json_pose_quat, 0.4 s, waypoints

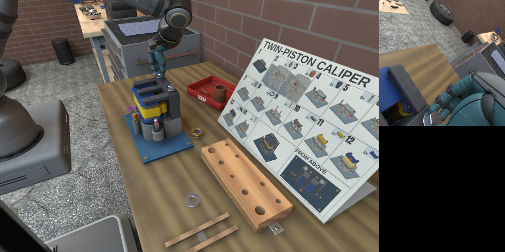R 486 53 177, 1 -1 -100, -22 98 -1, 11, tips 11 26 104, 20 49 105, 5 50 105. Base. Camera 305 -563 457, 32 72 -62, 90 -43 -3
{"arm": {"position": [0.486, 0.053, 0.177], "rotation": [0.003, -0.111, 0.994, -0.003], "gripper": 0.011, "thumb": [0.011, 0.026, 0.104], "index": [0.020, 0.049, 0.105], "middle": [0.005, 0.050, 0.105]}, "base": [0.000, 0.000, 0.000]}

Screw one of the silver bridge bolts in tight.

{"arm": {"position": [0.486, 0.052, 0.177], "rotation": [0.001, 0.429, 0.903, 0.001], "gripper": 0.000, "thumb": [0.015, 0.042, 0.099], "index": [0.018, 0.041, 0.102], "middle": [0.004, 0.042, 0.101]}}
